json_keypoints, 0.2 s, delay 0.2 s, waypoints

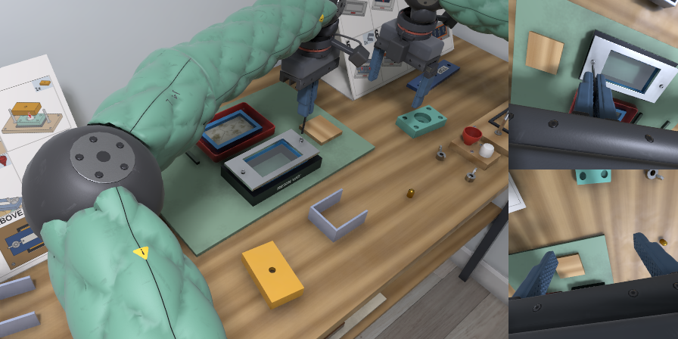R 718 -490 137, 0 0 -100, -100 -1 0, 100. L 775 -299 132, -6 -1 -100, -14 99 0, 4. Base. Camera 302 246 667, 53 -48 -70, -63 -78 6
{"right": {"points": [717.7, -489.9, 257.3, 778.3, -488.9, 137.5, 657.9, -490.7, 137.1]}, "left": {"points": [782.2, -297.9, 252.2, 773.6, -287.2, 132.5, 776.8, -310.5, 132.4]}, "base": [0.0, 0.0, 0.000]}

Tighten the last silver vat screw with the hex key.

{"right": {"points": [718.1, -490.1, 257.1, 778.0, -489.4, 137.0, 657.5, -491.4, 137.3]}, "left": {"points": [780.3, -294.7, 253.4, 768.5, -290.5, 133.7, 780.1, -306.8, 133.6]}}
